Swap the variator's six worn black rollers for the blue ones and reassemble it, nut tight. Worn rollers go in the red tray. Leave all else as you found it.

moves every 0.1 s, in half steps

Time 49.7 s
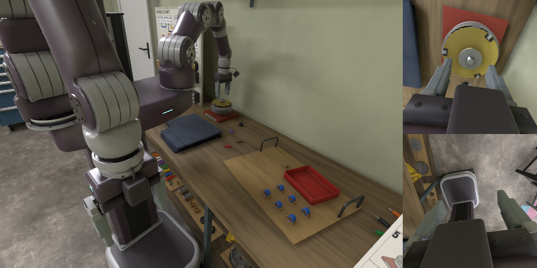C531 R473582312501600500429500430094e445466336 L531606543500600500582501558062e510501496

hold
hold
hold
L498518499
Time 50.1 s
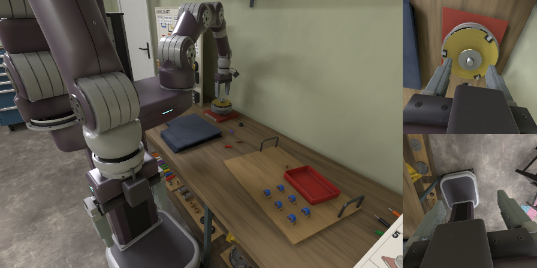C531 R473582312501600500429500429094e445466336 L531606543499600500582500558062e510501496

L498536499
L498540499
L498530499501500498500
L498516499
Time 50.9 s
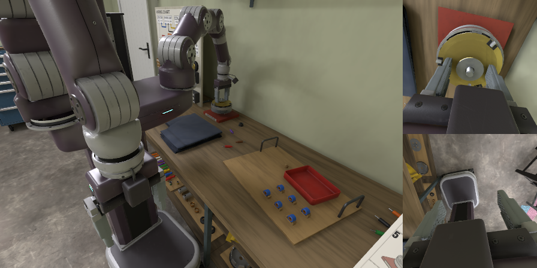C531 R473582312501600500429500429094e445466336 L531615543500600500582500558057e511507498

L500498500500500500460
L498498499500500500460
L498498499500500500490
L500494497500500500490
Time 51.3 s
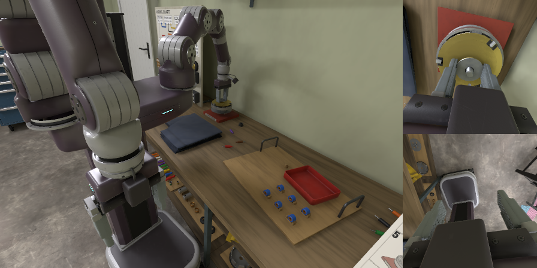C531 R473582312501600500429500429094e445466336 L531615543500600500582500558043e511507498

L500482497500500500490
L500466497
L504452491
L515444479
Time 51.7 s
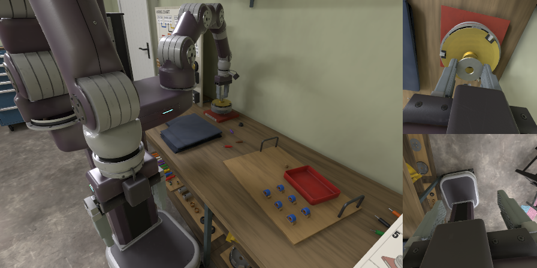C531 R473582312501600500429500429094e445466336 L531607542500600501582500558044e510503497

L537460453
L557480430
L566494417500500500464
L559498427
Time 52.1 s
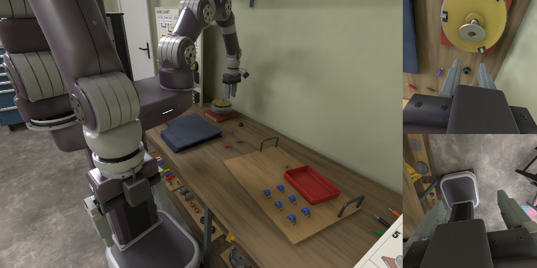C531 R473582312501600500429500429094e445466336 L543603528500600501582499558016e516495489

L531500458
hold
hold
L496498502502500501540
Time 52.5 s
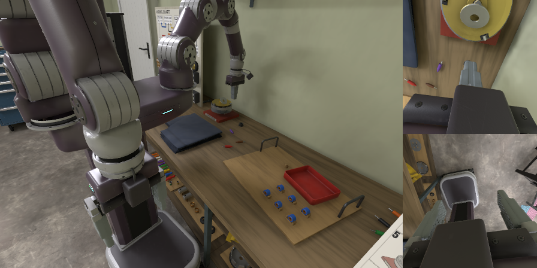C531 R473582312501600500429500429094e445466336 L545604525500600501582500558000e519494486

L491502506511500508540
L484504511521500515540
L480504513526500519523
L479504515527500520500
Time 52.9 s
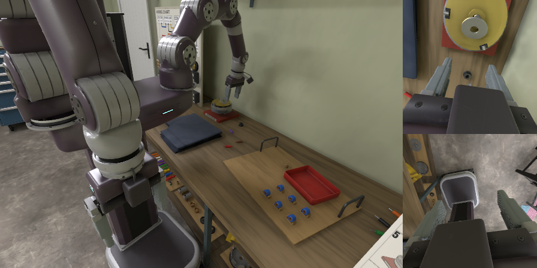C531 R473582312501600500429500429094e445466336 L542605527489598515582500558063e521494484

L481504516529500521500
L480504517529500521500
L480502517530500520500
L481502516530500520500
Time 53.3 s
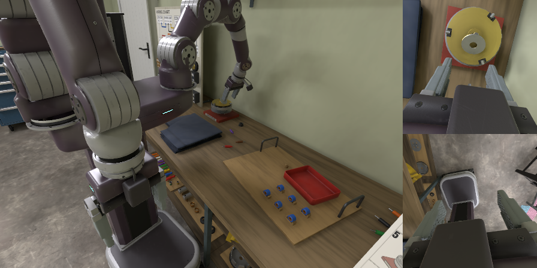C531 R473582312501600500429500429094e445466336 L539606531476591534582500558063e524497480

L481502516529500521500
L481500516527502520500
L480500517529502519500
L482500514529500519500
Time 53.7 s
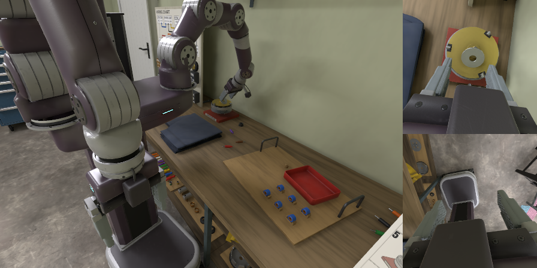C531 R473582312501600500429500429094e445466336 L535607534464578551582500557063e527503477

L488498509518500513500
L495498504508500506500
L497498500
hold
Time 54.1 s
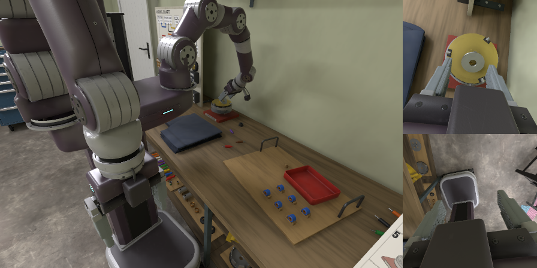C531 R473582312501600500429500429094e445466336 L534607535461574555582500558063e529506476

hold
hold
L497498500
hold
L497498500
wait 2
L497512510498502499500
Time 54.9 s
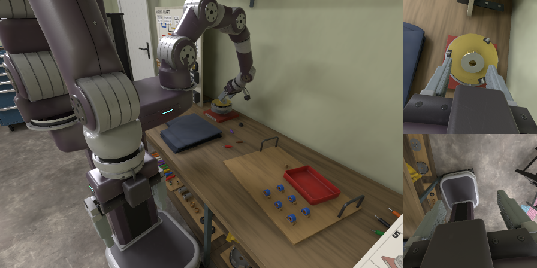C531 R473582312501600500429500429094e445466336 L534607535461574555582500558063e529506476

L497524520498504499500
L496524519
L495516514
L493512510
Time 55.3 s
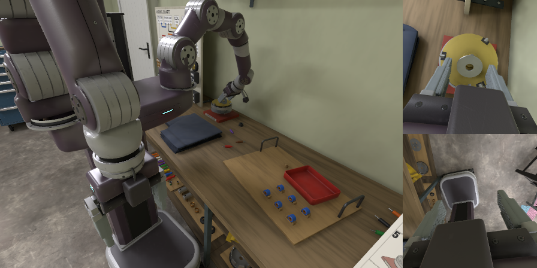C531 R473582312501600500429500429094e445466336 L533611539462574555583500556063e529511479

L492510507
L495506504
hold
hold
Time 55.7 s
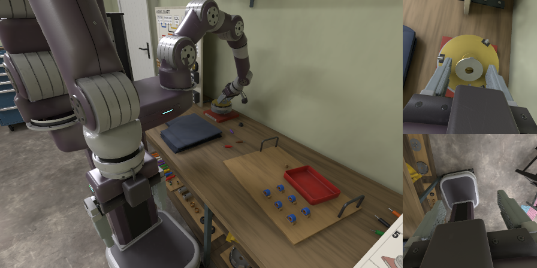C531 R473582312501600500429500429094e445466336 L533613540462574555583500556063e528513480

hold
L498498499500500500460
L498498499500500500460
L498498499501500498460
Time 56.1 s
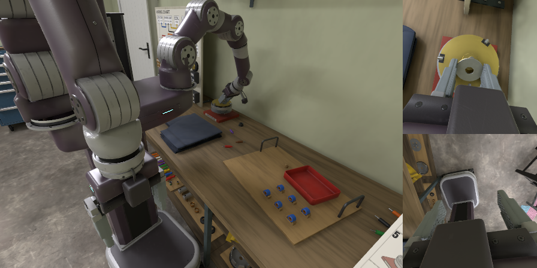C531 R473582312501600500429500429094e445466336 L533613540462574555583500556044e528513480

L498498499501500498490
L498490499500500500490
L498476499500500500490
L503466492497500498500
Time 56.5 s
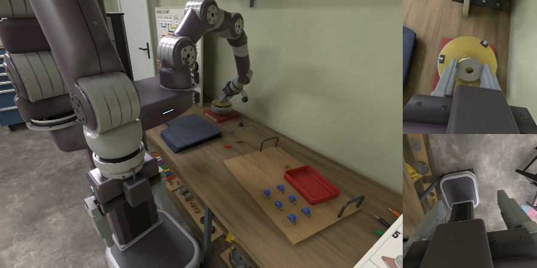C531 R473582312501600500429500429094e445466336 L533611540463574556583500556043e528511480

L514462478490500493500
L529468461483498490500
L544484448478498486500
L552500439473498483500
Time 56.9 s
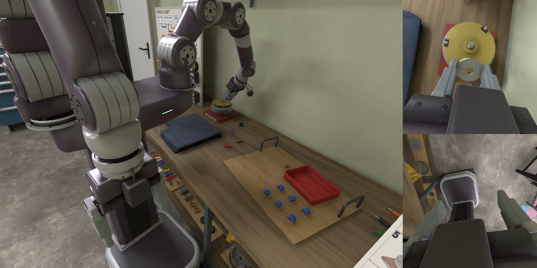C531 R473582312501600500429500429094e445466336 L540606532469583546582500557043e528502477

L556506434473500480500
L553512435471500479500
L552520436471500479500
L546536442470498480500
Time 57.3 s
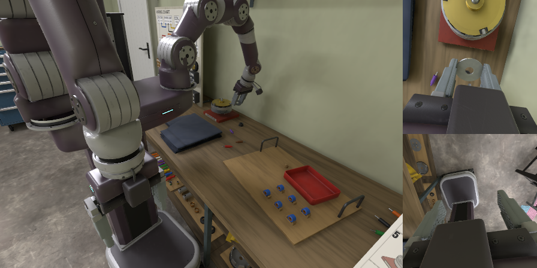C531 R473582312501600500429500429094e445466336 L551609518481594528582500557043e530499475

L539554451470498480500
L529568464471500479500
L519574477472500477500
L510568487475500479500
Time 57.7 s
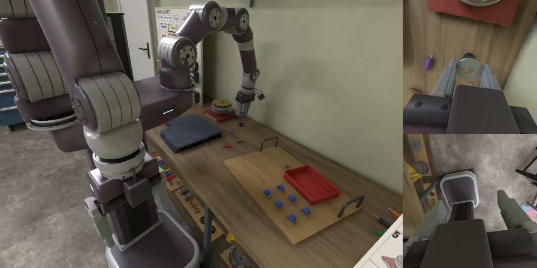C531 R473582312501600500429500429094e445466336 L557623511494599508582500557043e532507479

L503554492480500483500
L501534496487500488500
L500516497
hold
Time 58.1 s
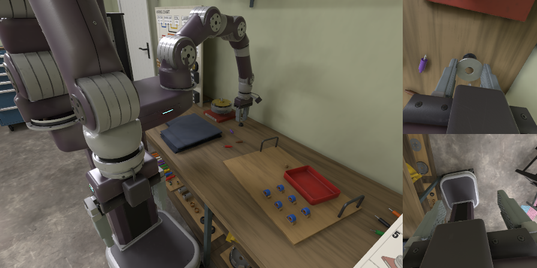C531 R473582312501600500429500429094e445466336 L557630511500600500582500557043e531513484

L498498499
hold
L498506499
L498520499
L497528498
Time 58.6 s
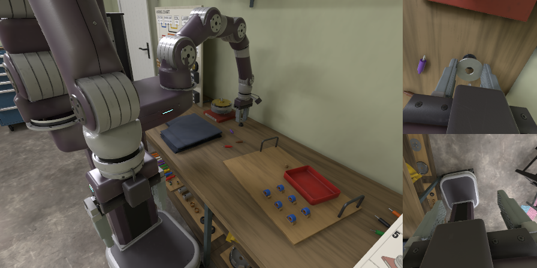C531 R473582312501600500429500429094e445466336 L557632511500600500582500557043e532515484

L497526498
L498516499
L498506499
hold
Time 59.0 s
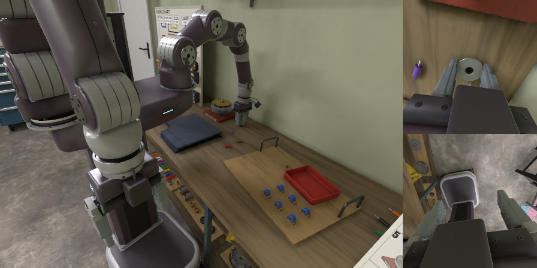C531 R473582312501600500429500429094e445466336 L557636511500600500582500557043e532519484

hold
L498498499500500500515
hold
hold
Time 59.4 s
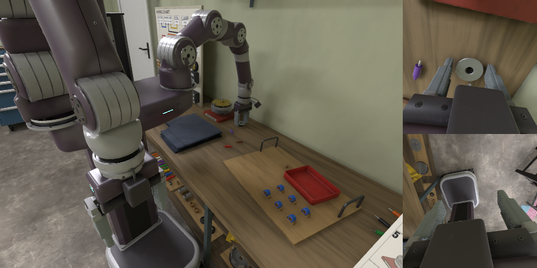C531 R473582312501600500429500429094e445466336 L557636510500600500582500557058e532519484

hold
L498484499
L498460499
L499432502
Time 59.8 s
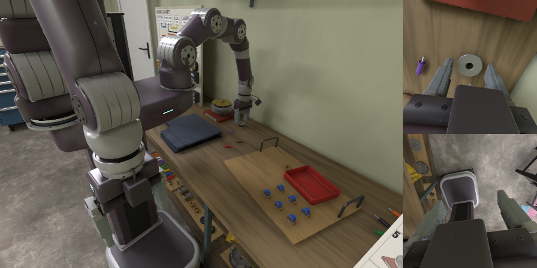C531 R473582312501600500429500429094e445466336 L557631510500600500582499557058e532516484

L497406500
L490394507
L480392520
L463410540
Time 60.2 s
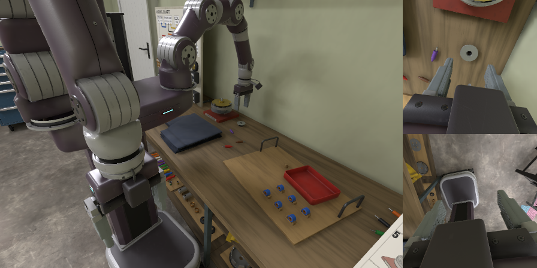C531 R473582312501600500429500429094e445466336 L555610513501600501582499557058e527499481

L446436562
L432464579
L427484585
L426494587
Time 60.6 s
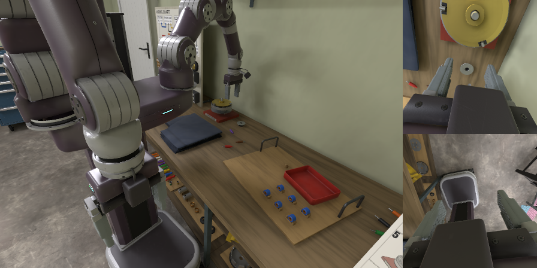C531 R473582312501600500429500429094e445466336 L541603530501600500582500557058e517495488

L426498582
L440504568
L461516543
L479520522
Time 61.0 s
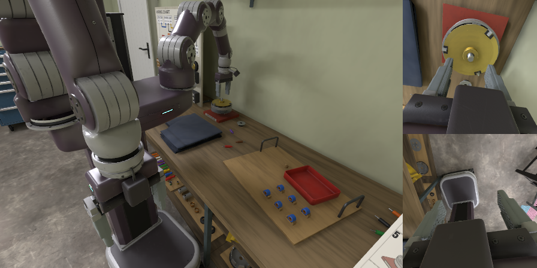C531 R473582312501600500429500430094e445466336 L531606542500600500582500557058e510500495

L491510508
hold
hold
hold
L500520497500498500484
